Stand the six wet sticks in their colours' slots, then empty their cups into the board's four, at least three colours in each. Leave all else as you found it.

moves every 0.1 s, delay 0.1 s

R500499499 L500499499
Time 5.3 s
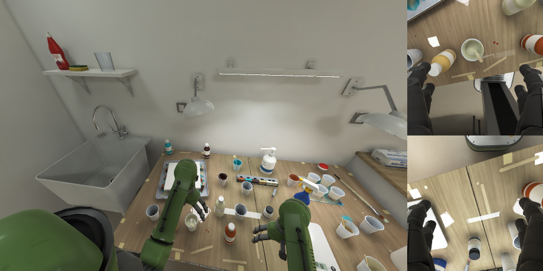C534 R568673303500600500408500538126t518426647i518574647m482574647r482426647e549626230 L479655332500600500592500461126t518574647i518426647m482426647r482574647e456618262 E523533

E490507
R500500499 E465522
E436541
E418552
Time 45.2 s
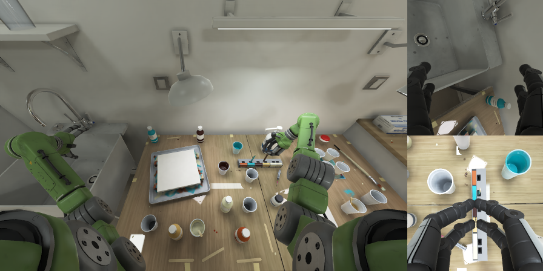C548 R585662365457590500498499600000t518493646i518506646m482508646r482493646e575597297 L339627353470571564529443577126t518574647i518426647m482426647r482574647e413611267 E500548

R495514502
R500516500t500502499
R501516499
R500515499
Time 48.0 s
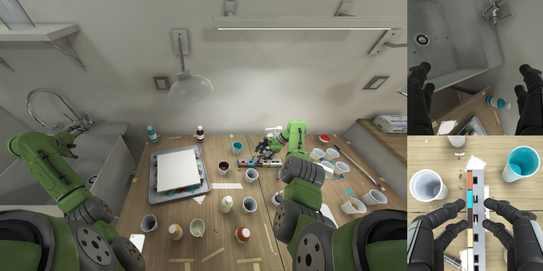C548 R582673366456590500498499600025t518479646i518521647m482519647r482481646e575601298 L339627353470571564529443577126t518574647i518426647m482426647r482574647e413611267 E500548

R506483498
R507474500501500499500i500498500
R506469502503499497500i500499500
R500472504504499495500
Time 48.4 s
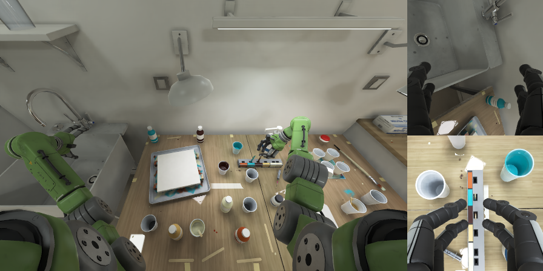C548 R585663367458591502498497600023t518481646i518519647m482519647r482481646e575597297 L339627353470571564529443577126t518574647i518426647m482426647r482574647e412611267 E500548

R492481507506500492500
R485488511508500489500
R480488514511499486500
R477486517513499483500
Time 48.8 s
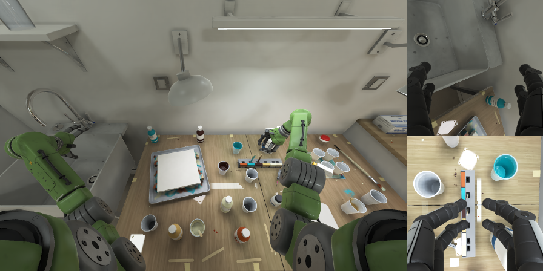C548 R581657371470595511497487599022t518481646i518519646m482519647r482481646e567601292 L339627353470571564529443577126t518574647i518426647m482426647r482574647e412611267 E500548

R475485517514499482500
R474485517514499482500
R474485517514499481500
R474485517515500481500
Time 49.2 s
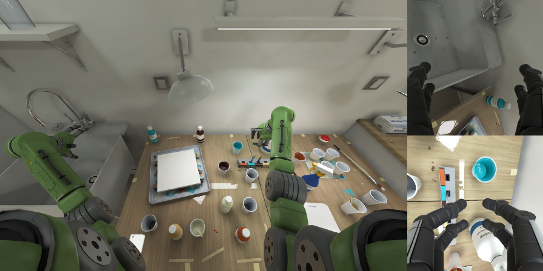C548 R570650381500594533488467594022t518481646i518519646m482519647r482481646e555608286 L339627353470571564529443577126t518574647i518426647m482426647r482574647e413611267 E500548

R474485516515500481500
R478487512513499484500
R483490509510499487500
R489494505507500492500
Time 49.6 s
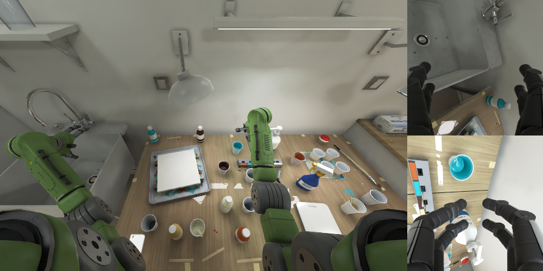C548 R561644387521584550477455586022t518481646i518519646m482519647r482481646e546614282 L339628353470571564529443577126t518574647i518426647m482426647r482574647e413611267 E500548

hold
R501500499501500499500
hold
hold
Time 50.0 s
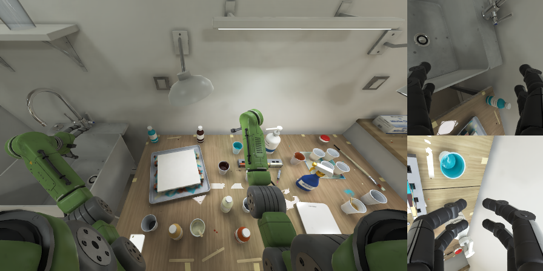C548 R559644388524582552476453585022t518481646i518519646m482519647r482481646e545615281 L339627353470571564529443577126t518574647i518426647m482426647r482574647e413611267 E500548

B497498500
R500499499 B487493500
B474486500
B462479500
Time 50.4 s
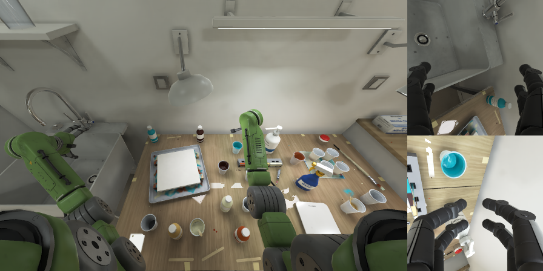C549 R560644386524582552476453585022t518481646i518519646m482519647r482481646e547615276 L339629352470571563528443577126t518574647i518426647m482426647r482574647e415611262 E500548

B454475501
B450473501
B450473500
B456475500
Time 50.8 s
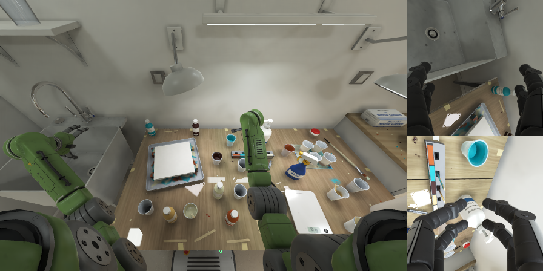C548 R559643387524582553476452585022t518481646i518519646m482519647r482481646e546615279 L339626353469571564529443577126t518574647i518426647m482426647r482574647e414611265 E500548

B466481500
B478488500
B490494500
B496491500
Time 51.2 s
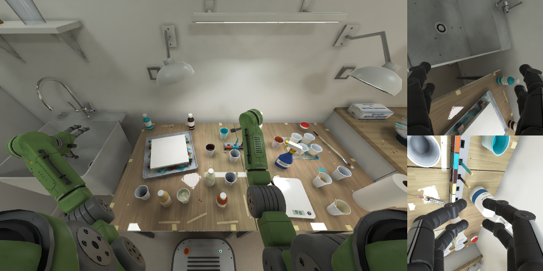C548 R559643389524582553476452585022t518481646i518519646m482519647r482481646e543615283 L338627354469571564529443577126t518574647i518426647m482426647r482574647e412611269 E500548

B493479500
B487464500
B482454500
R511497492 B480450499
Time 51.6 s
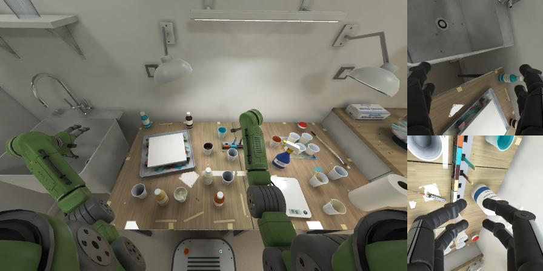C549 R561644387525582552475454585022t518481646i518519646m482519647r482481646e552615277 L341629352470571563528443577126t518574647i518426647m482426647r482574647e420611263 E500548

B481453499
B485462499
B491477500
hold
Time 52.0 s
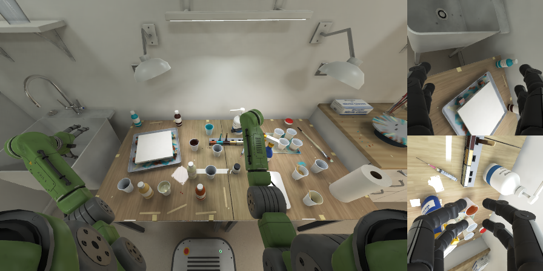C548 R557644389523582553476452585022t518481646i518519646m482519647r482481646e541615283 L337626354469570564529443577126t518574647i518426647m482426647r482574647e409611269 E500548

hold
hold
hold
hold
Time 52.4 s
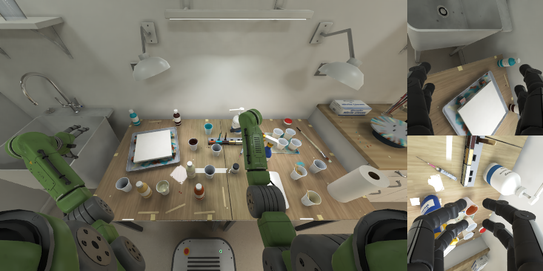C548 R560644387524582552475453585022t518481646i518519646m482519647r482481646e547615280 L339629353470571563528443577126t518574647i518426647m482426647r482574647e415611266 E500548

hold
hold
hold
hold
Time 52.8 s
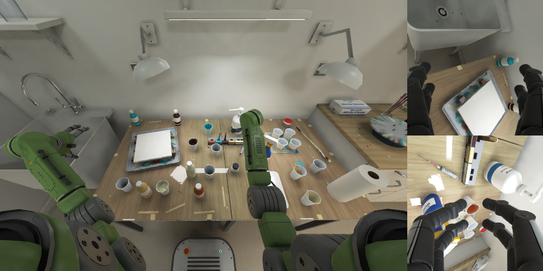C548 R559644388524582552476453585022t518481646i518519646m482519647r482481646e544615281 L338627353470571564529443577126t518574647i518426647m482426647r482574647e412611267 E500548

hold
R489502492499497501500
R479505483498494503500
R467508475498491505500
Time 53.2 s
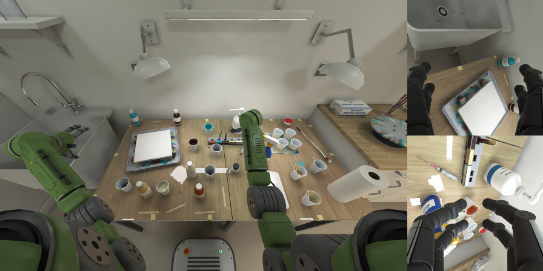C548 R554645384520583552473454584022t518481646i518519646m482519647r482481646e544616278 L339628353470571564529443577126t518574647i518426647m482426647r482574647e413611267 E500548

R458510471497489506500
R456510472496489506500
R459509475496490506500
R466508479497491505500
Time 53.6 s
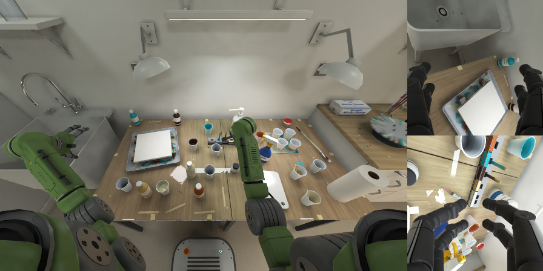C548 R536649373505586550464455581022t518481646i518519646m482519647r482481646e541618269 L339627353470571564529443577126t518574647i518426647m482426647r482574647e413611267 E500548

R473507482498492505500
R470507479497492505500
R464507476497491505500
R466506477497491505500
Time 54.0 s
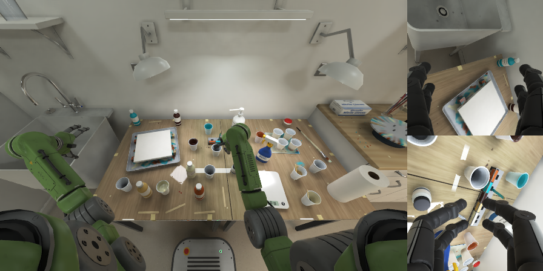C548 R523652366495588548458455579022t518481646i518519646m482519647r482481646e540620262 L339627353470571564529443577126t518574647i518426647m482426647r482574647e413611267 E500548

R471504481498492505500
R472503482498493505500
R470503480497492505500
R461503475496489505500
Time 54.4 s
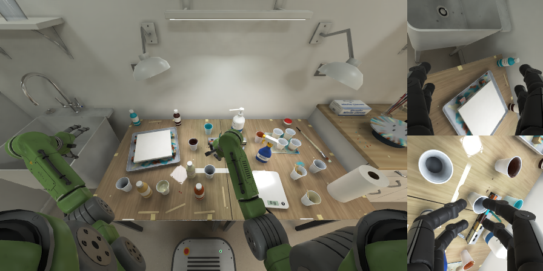C548 R508654356483589543451455574022t518481646i518519646m482519647r482481646e540620258 L339628353470571564529443577126t518574647i518426647m482426647r482574647e413611267 E500548

R453502470496488506500
R450502468496487507500
R451502469496487508500
R460502474497489507500
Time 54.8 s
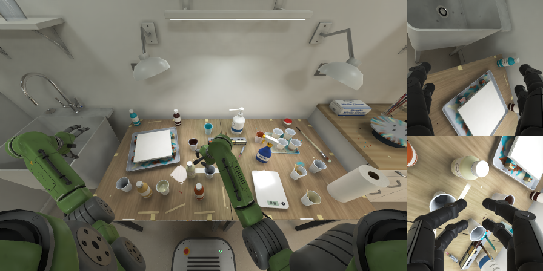C548 R486655343467589533442454567022t518481646i518519646m482519647r482481646e538620255 L339627353470571564529443577126t518574647i518426647m482426647r482574647e413611267 E500548

R469503480497492505500
R473505482497493504500
R472507481498492505500
R465513477498490506500
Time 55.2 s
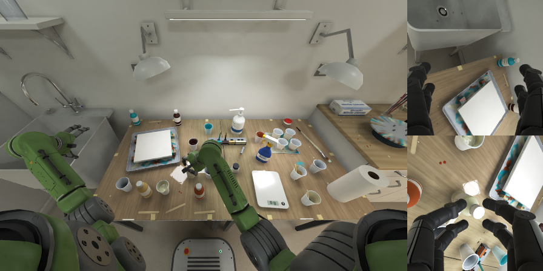C548 R474657336459588526438453563022t518481646i518519646m482519647r482481646e537621254 L339627353470571564529443577126t518574647i518426647m482426647r482574647e413611267 E500548

R458520474497489506500
R459523475497490506500
R466522478497491505500
R476516484498493504500
